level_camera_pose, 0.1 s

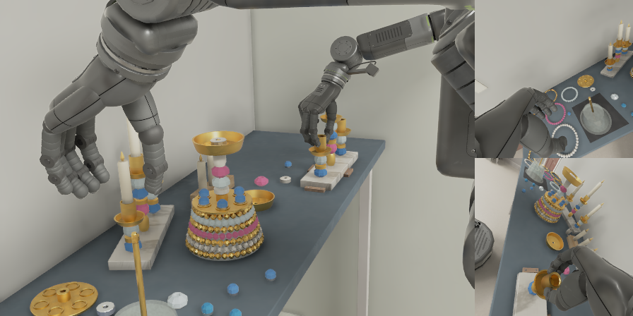R 185 401 1310, 1 100 0, -82 1 -58, 21, tips 14 28 124, 24 65 125, 6 65 125, -10 40 59, -21 40 53. L -119 181 500, 8 98 18, 91 1 -41, 47, tips 15 -16 124, 21 -78 126, 4 -78 125, -12 -78 122, -27 -80 109. Base. Camera 518, -2 32 95, 100 5 0
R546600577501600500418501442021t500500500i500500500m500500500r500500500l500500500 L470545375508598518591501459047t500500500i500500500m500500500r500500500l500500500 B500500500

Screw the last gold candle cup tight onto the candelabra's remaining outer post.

R546600577501600500403501477006t503520494i499492498m500490496r500501497l500501498 L470545375508598518591500459048
